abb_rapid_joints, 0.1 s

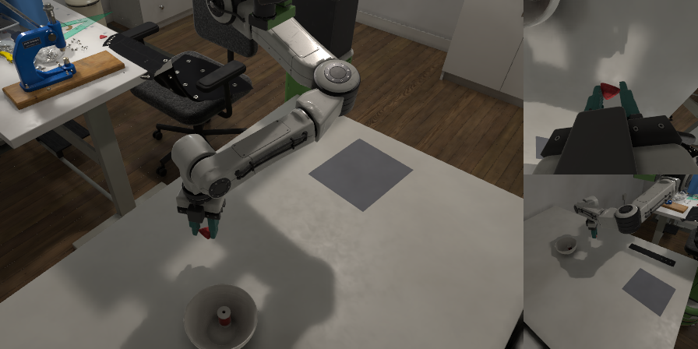R joints -84 79 101 98 -77 -81 -43, 706 242 891, 0 0 -100, 47 -88 0, 33. Torso joints 451. Camera 1110 760 1690, -55 -47 -70, -65 76 0
MoveAbsJ [-84.5,78.7,100.6,98.2,-77.3,-81.3,-43.5], vmax, fine, tool0;
g_MoveTo 32.5;
Set_torso [451.1];

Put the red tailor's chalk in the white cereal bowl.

MoveAbsJ [-81.6,79.9,97.7,87.8,-80.3,-82.2,-35.3], vmax, fine, tool0;
g_MoveTo 0.0;
